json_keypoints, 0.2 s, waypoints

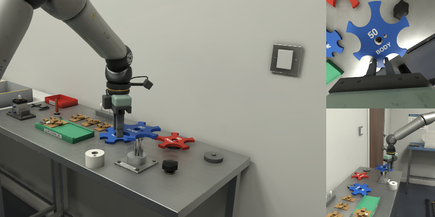R 528 27 116, 0 0 -100, -50 -87 0, 22. Base. Camera -113 -629 465, 76 58 -29, 62 -79 4
{"arm": {"points": [528.5, 27.0, 235.8, 538.7, 45.4, 115.8, 517.6, 9.0, 115.8]}, "base": [0.0, 0.0, 0.000]}

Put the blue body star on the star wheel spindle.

{"arm": {"points": [528.8, 27.9, 220.8, 536.7, 42.0, 100.8, 520.7, 14.2, 100.8]}, "base": [0.0, 0.2, 0.000]}
